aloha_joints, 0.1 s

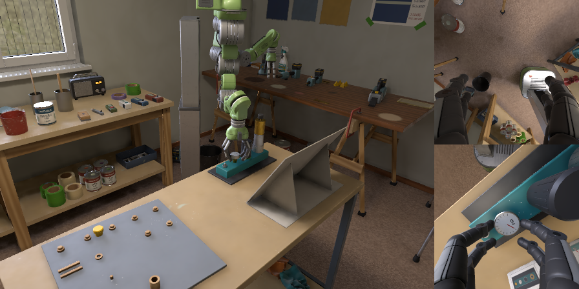R joints 86 -17 26 103 120 147 27, 101 -505 91, 0 0 -100, 99 12 0, 41, tips 18 -27 147, 18 30 147, -18 27 146, -18 -27 147. L joints 38 -10 74 54 105 165 157, 416 457 233, 0 0 -100, 0 -100 0, 126, tips 18 74 147, 18 -74 147, -18 -74 147, -18 74 147. Torso joints 814. Base. Camera -43 -1734 751, 4 90 -44, 100 -4 2
[0.659, -0.176, 1.290, 0.949, 1.835, 2.872, 2.747, 1.00, 0.018, 0.074, 0.147, 0.018, -0.074, 0.147, -0.018, -0.074, 0.147, -0.018, 0.074, 0.147, 1.504, -0.304, 0.461, 1.805, 2.100, 2.568, 0.476, 0.33, 0.018, -0.027, 0.147, 0.018, 0.030, 0.147, -0.018, 0.027, 0.146, -0.018, -0.027, 0.147, 0.814, 0.000, 0.000, 0.000]

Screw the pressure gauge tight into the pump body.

[0.659, -0.176, 1.290, 0.949, 1.835, 2.872, 2.747, 1.00, 0.018, 0.074, 0.147, 0.018, -0.074, 0.147, -0.018, -0.074, 0.147, -0.018, 0.074, 0.147, 1.504, -0.304, 0.461, 1.805, 2.100, 2.568, 0.476, 0.20, 0.018, -0.021, 0.145, 0.018, 0.019, 0.144, -0.018, 0.019, 0.144, -0.018, -0.019, 0.145, 0.814, 0.000, 0.000, 0.000]
